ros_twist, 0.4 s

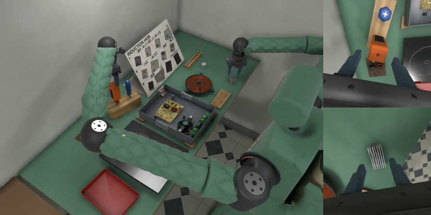R 540 -553 62, 0 0 -100, -75 -67 0, 49. L 897 98 253, 0 0 -100, -98 21 0, 64. Base. Camera 2 787 1289, 42 -51 -75, -77 -64 0

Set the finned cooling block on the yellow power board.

right_twist: {linear: {x: 0.002, y: -0.003, z: -0.022}, angular: {x: 0.00, y: 0.00, z: 0.00}}
right_gripper: {position: 0.049}
left_twist: {linear: {x: 0.002, y: 0.001, z: -0.001}, angular: {x: 0.00, y: 0.00, z: 0.00}}
left_gripper: {position: 0.064}
cmd_vel: {linear: {x: 0.000, y: 0.000}, angular: {z: -0.002}}
